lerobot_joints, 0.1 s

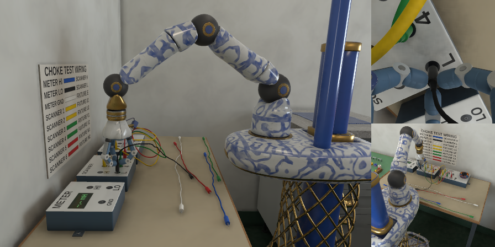R joints -17 51 -3 79 2 50 -107, 598 146 884, 1 -1 -100, -51 86 -1, 13, tips 0 -15 133, 12 7 133, -13 7 133. Torso joints 568. Base. Camera 413 1010 1210, -3 -98 -21, -100 3 3
{"j1.pos": -17.4, "j2.pos": 50.8, "j3.pos": -3.1, "j4.pos": 78.7, "j5.pos": 2.3, "j6.pos": 50.4, "j7.pos": -106.8, "grip.pos": 9, "thumb_x.pos": 0.0, "thumb_y.pos": -14.8, "thumb_z.pos": 132.5, "index_x.pos": 11.7, "index_y.pos": 6.7, "index_z.pos": 133.1, "middle_x.pos": -12.9, "middle_y.pos": 7.1, "middle_z.pos": 132.8, "t1.pos": 568.0, "forward.pos": 0.0, "left.pos": 0.0, "turn_left.pos": 0.0}

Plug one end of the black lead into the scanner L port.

{"j1.pos": -17.4, "j2.pos": 50.8, "j3.pos": -3.1, "j4.pos": 78.7, "j5.pos": 2.3, "j6.pos": 50.4, "j7.pos": -106.8, "grip.pos": 3, "thumb_x.pos": 0.0, "thumb_y.pos": -11.6, "thumb_z.pos": 132.5, "index_x.pos": 6.7, "index_y.pos": 3.7, "index_z.pos": 133.0, "middle_x.pos": -7.9, "middle_y.pos": 5.1, "middle_z.pos": 132.8, "t1.pos": 568.0, "forward.pos": 0.1, "left.pos": -0.1, "turn_left.pos": 0.0}
